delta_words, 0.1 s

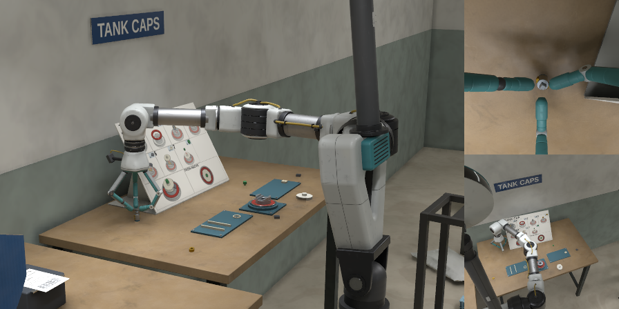R -282 718 2026, -1 100 0, 79 1 62, 21, tips 0 -17 167, 15 8 168, -14 8 167. Base. Camera 731, 0 25 97, 100 0 0

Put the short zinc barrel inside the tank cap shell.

R down 13 tipright 1 close 1t500500500i500500499m500500500 B500500500
